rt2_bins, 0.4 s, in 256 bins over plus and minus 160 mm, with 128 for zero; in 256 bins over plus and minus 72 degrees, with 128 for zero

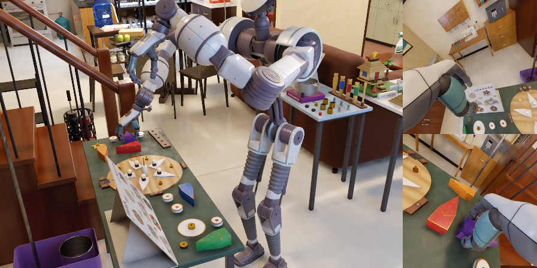R 495 -563 838, 0 1 -100, 95 -31 0, 47, tips 22 22 153, 30 90 155, 5 90 155. L 694 6 1371, -1 0 -100, -100 0 1, 50, tips 22 -23 153, 30 -93 155, 6 -93 154. Camera 1435 1262 1819, -56 -70 -43, -77 64 -3

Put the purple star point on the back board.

0 137 149 160 128 128 132 186 127 129 127 128 127 127 129 126 127 128 128 128 128 128 128 146 128 128 128 128 128 128 128 128 128
